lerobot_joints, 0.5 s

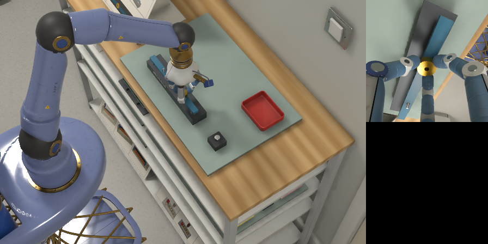R joints -19 20 -36 105 13 60 172, 477 -79 940, -1 0 -100, -97 24 1, 22, tips 0 -20 146, 16 9 146, -16 11 146. Torso joints 456. Base. Camera -114 -894 2412, 31 42 -85, 79 -62 -3
{"j1.pos": -18.6, "j2.pos": 19.6, "j3.pos": -35.6, "j4.pos": 104.8, "j5.pos": 12.8, "j6.pos": 60.1, "j7.pos": 171.9, "grip.pos": 16, "thumb_x.pos": 0.0, "thumb_y.pos": -19.6, "thumb_z.pos": 145.8, "index_x.pos": 16.4, "index_y.pos": 8.6, "index_z.pos": 146.3, "middle_x.pos": -16.0, "middle_y.pos": 10.9, "middle_z.pos": 146.3, "t1.pos": 456.3, "forward.pos": 0.0, "left.pos": 0.0, "turn_left.pos": 0.0}

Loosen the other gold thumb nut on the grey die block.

{"j1.pos": -20.3, "j2.pos": 19.7, "j3.pos": -37.8, "j4.pos": 104.6, "j5.pos": 13.5, "j6.pos": 60.6, "j7.pos": 167.7, "grip.pos": 5, "thumb_x.pos": 0.0, "thumb_y.pos": -12.2, "thumb_z.pos": 143.1, "index_x.pos": 6.0, "index_y.pos": 4.1, "index_z.pos": 141.3, "middle_x.pos": -6.4, "middle_y.pos": 2.3, "middle_z.pos": 141.2, "t1.pos": 455.4, "forward.pos": 0.1, "left.pos": -0.1, "turn_left.pos": 0.0}
